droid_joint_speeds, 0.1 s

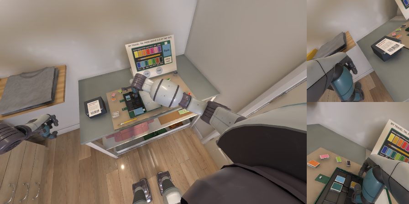R joints 40 27 -52 99 14 -73 56, 675 -52 35, 0 8 -100, 100 -5 0, 17, tips 24 32 133, 26 84 135, 9 54 93. L joints -3 82 -19 124 32 -47 61, 482 440 112, -1 0 -100, -100 -8 1, 17, tips 24 -32 133, 26 -84 135, 8 -54 93. Torso joints 565. Camera 99 -22 733, 53 -17 -83, -31 -95 0

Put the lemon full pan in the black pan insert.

[0.17, -0.42, 0.13, -0.51, -0.47, -0.62, 0.59, 0.86, 0.000, 0.000, 0.000, 0.000, 0.000, 0.000, 0.000, 0.000, 0.000, 0.00, 0.01, 0.00, 0.00, 0.00, 0.01, 0.01, 0.86, 0.000, 0.000, 0.000, 0.000, 0.000, 0.000, 0.000, 0.000, 0.000, 0.000]
